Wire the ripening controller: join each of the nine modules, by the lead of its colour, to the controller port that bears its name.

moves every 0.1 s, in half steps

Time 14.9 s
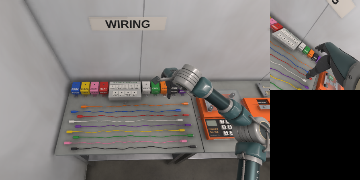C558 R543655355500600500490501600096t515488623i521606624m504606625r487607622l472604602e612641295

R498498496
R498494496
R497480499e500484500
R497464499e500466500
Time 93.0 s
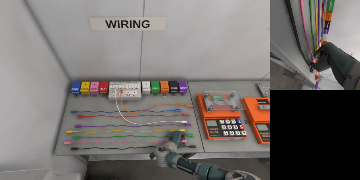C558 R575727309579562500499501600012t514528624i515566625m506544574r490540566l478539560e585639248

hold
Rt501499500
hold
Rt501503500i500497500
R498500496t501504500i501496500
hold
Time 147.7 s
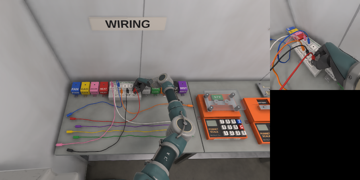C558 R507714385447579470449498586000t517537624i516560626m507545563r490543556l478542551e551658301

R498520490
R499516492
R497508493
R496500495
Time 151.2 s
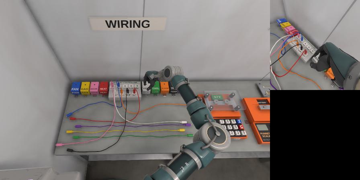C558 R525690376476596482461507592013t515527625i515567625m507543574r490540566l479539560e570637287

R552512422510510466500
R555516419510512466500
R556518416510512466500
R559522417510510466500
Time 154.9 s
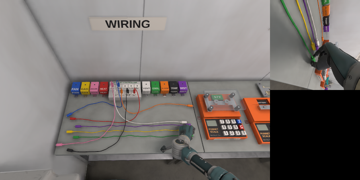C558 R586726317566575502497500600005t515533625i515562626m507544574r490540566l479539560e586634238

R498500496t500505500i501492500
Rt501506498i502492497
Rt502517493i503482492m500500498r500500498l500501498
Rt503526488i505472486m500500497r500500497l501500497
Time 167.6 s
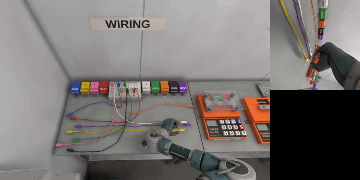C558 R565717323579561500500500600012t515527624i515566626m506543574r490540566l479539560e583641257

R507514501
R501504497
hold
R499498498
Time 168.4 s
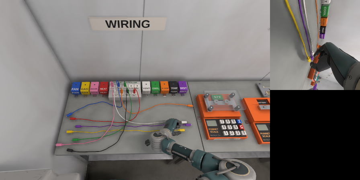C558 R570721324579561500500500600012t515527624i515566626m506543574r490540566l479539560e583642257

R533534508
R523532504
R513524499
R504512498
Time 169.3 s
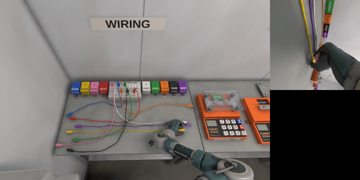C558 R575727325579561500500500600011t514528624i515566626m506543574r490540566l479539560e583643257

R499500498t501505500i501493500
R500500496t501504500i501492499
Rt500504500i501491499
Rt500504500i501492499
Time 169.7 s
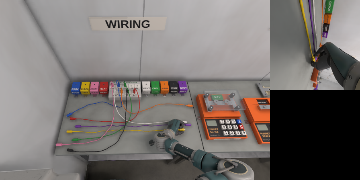C558 R575726325579561500500500600004t515533624i515560626m506543574r490540566l479539560e583643257

Rt500504499i501493498
Rt502516494i503481492m500500498r500500498l500501498
Rt504528488i506470485m500500497r500500497l500500497
Rt504531485i507468483m500500497r500500497
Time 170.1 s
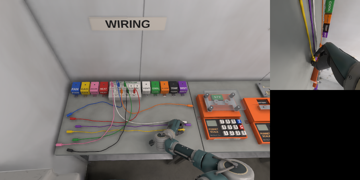C558 R575726325579561500500500600001t515534624i516558626m506543572r490540564l479539558e583643257

Rt504532485i507468483m500500497r500500497l501500498
Rm500500497r500500497l501501498
Rt504531486i507467483m500500497r500500497l501501498
R497498497m500500497r500500497l500500498
R490478496
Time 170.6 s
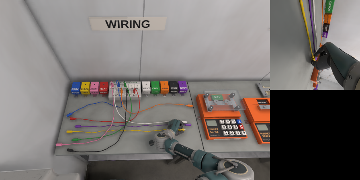C558 R575726325579561500500501600001t515535624i516558626m506544568r490540560l479540554e583643257

R479456496m500500497r500501497l500500498
R455434497499500507500t503524490i505474488m500500497l500501498
R432424498498498516500t502516494i503482492m500500497r500501498l500501498
R418424499496496523500t502514495i503484494m500500497r499501498
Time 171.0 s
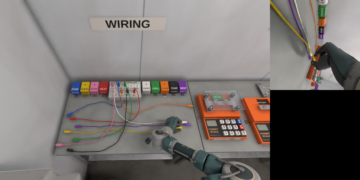C558 R566715325575566499499501600001t515535624i516558626m506544564r490541557l479541552e584640254

R409430500496496528500t502517494i503481492m500501498l500501499
R409436505496496532500t503521492i504478491r500502499
R408440507495496535500t503520493i504479492
R410444513495496536500t502516495i503483494e498484520
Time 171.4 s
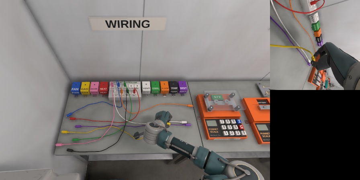C558 R547702326559581499496504600002t515534624i518558626m506545562r490543556l478542551e584637256

R414448516495494536500t502515496i501484494e495480524
R418452523495494536500e495484524
R423456529494496539500t504515495i501484494
R429462538494496539500
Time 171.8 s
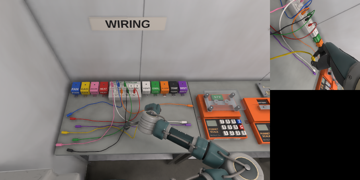C558 R529692331535594498491505599002t514534624i517558626m506545562r490543556l478542551e582634262

R433466543494494539500
R438472549494494539500
R446476557495494541500t502517494i503483493
R452480567495494541500
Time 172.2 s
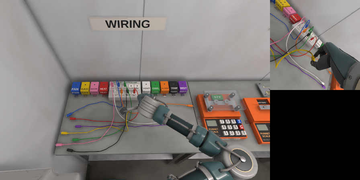C558 R517687341511599495486506599003t516534624i516558626m506545562r490543556l478542551e580633269

R459486573496494538500t503520492i504480491
R464492580496494538500t503524491i505477490
R468498586496496538500t503527489i504474488e477510544
R475506592496496538500t504529487i505471485e472514548
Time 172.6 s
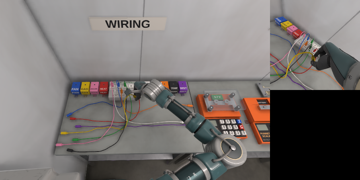C558 R507685359480598491480505598002t516534624i516558626m506545562r490543556l478542551e576635277

R479514597495494536500t504532484i506468483e464524556
R484524599495494536500e456536561
R487534600497496536500t504531485e448548562
R493546598497496534500i506468483e437558563
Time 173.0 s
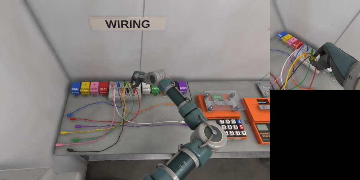C558 R503689381455588487475502597001t516535624i517558626m506545562r490543556l478542551e567641290

R496556590497496529500
R497562571498498522500
R497562546499498513500
R498552522
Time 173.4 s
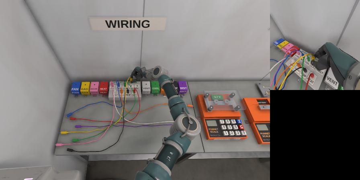C558 R502700397441579484473499596001t516535624i516558626m506545562r490543556l478542551e552653302

R497538510501500502500
R498520501
R499506498t503524490i505474488r499501500
Rt502516494i503482493m500501499r499501499l500501499
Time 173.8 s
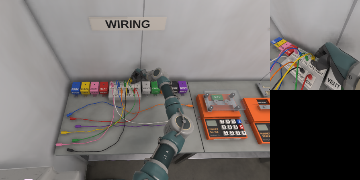C558 R502705399440578484473499596001t516535624i516558626m506545562r490543556l478542551e549656303

Rt502514495i503485494
hold
R497502497m500500501
R497510497
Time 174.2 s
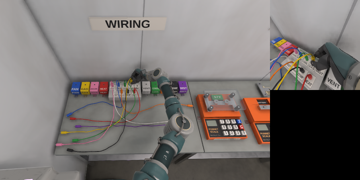C558 R502706399440579484473499596003t516534624i517558626m506546562r490544555l478543550e549656303

R497516497501500497500
R497518497
R497514497
R497512499
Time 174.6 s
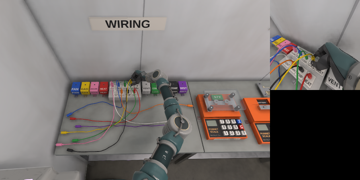C558 R502710399441579484473499596003t516534624i517558626m506546563r490544555l478543550e547658303

R499510498
R498510496
R498508496
hold
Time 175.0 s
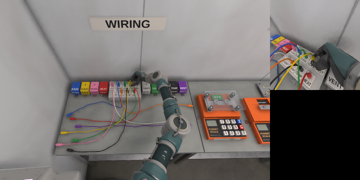C558 R502712399441579484473499596003t516534624i517558626m506546563r490544555l478543550e546659303

Rt502518494i502482493r500500501l500499501
R497500497t502522492i503478491
Rt503525490i504475489
Rt503526489i505474488l501500500
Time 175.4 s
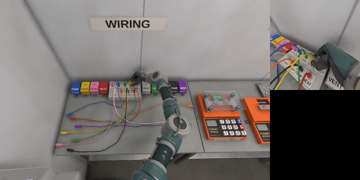C558 R502712399441579484473499596002t516534624i516558626m506546563r490543556l477542551e546659304

R498500496t503527488i506472487
R498502496t503530486i506470484
Rt504531485i507468483
R498504496
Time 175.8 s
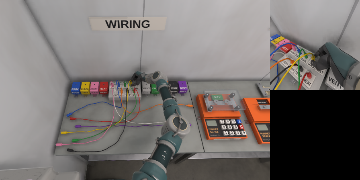C558 R502712399441579484473499596002t517535623i516558625m506546563r490543556l478542551e546659303

Rt503531485
hold
hold
R498502494
R497502493
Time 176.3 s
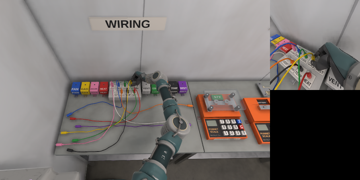C558 R502712399441579484473499596002t517535623i516558626m506546563r490543556l478542551e546660303

R497506493
R498510494
R500512494
R499514492
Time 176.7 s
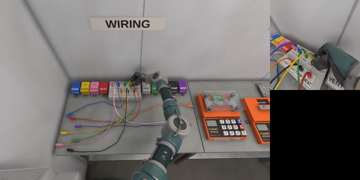C558 R502713398441579485473498596001t516535623i516558626m506546563r490543556l478542551e546660303

R499518492
R499522492
R501522491t502530486
R500524489
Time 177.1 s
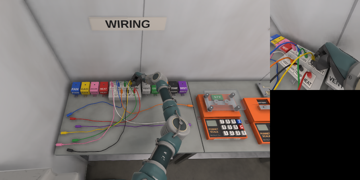C558 R502713398440579485473497596001t517536623i516558626m506546563r490543556l478542551e546661303

R498524490
R498524490
hold
hold
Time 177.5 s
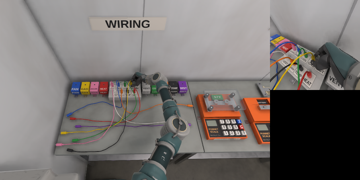C558 R502713398440579486473497596001t517536623i516558626m506546563r490543556l478542551e546661303

hold
hold
R498526490
R497528488
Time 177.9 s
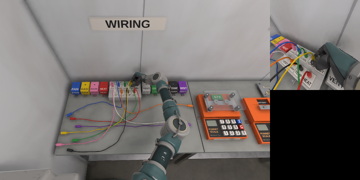C558 R502713398440579486473497596001t517536623i516558626m506546563r490543556l478542551e546661303

R499530487
R499532487
hold
hold
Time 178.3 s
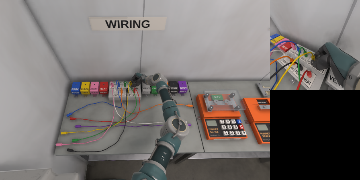C558 R502715398440579486473497596001t517536623i516559626m506546563r490543556l478542551e546662303

hold
R498516490
R496508491
R496502495e499492503
R497496497
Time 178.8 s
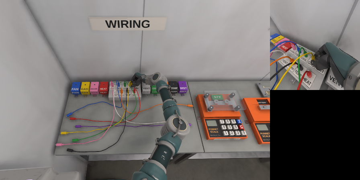C558 R502714398441579485473498596001t517536623i516559626m506546563r490543556l478542551e546661303

R497494497
hold
Rt502524491i505473488
Rt501516495i503481493m500500499r500500499
Rt501510497i502487496
Rt500504499i501495499m500499500
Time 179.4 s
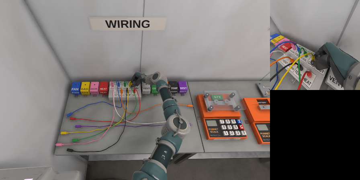C558 R502714398441579484473499596003t516535624i515560626m507546562r490543555l478542551e546660303

Rt500500499i500500499m500500501r500500501
Rt500499499i500500499
Rt500499499i500501499
Rt500498500i500501500
Rt500495500i499505500m500499501r500499501l500499501
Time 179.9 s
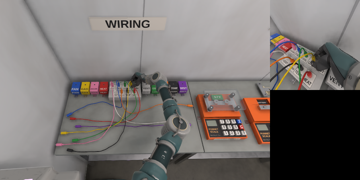C558 R502714398441579484473499596006t516533623i515562626m507546563r490543556l478542551e546660303

Rt500494501i500505500m500500502r500498504
Rt500496501m500499504r500500504l501498505
Ri500501500m500499508r500500504l501499504
Rm500499505r500500504l501498504
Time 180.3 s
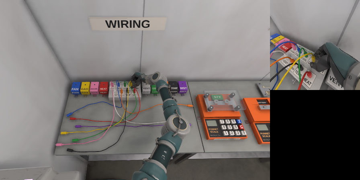C558 R502714398441579484473499596013t515527624i515567626m507544568r490542561l479540555e546660303

Rr500499502l500499504
Rm500500502r500500502l500500504
Rr500500502l500500502
R499496498
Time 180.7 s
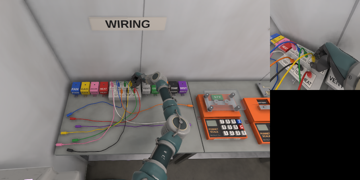C558 R502714398441579484473499596013t515527624i515567626m507544571r490542564l478539559e546660303

R511480500m499500502r500499501
R525460503r500499501
R537438500503502490500m500500502
R539426490502504480500r500499501
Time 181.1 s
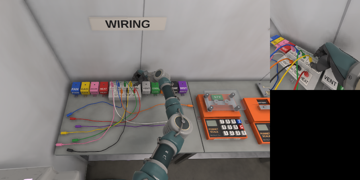C558 R507707399443581485473499596013t515527624i515567626m506543573r490541565l478539559e549656303

R542422470505504470500m500500501
R542430450505504464500e570430454
R544440434506506461500e570432445
R546450427506506463500e564440439
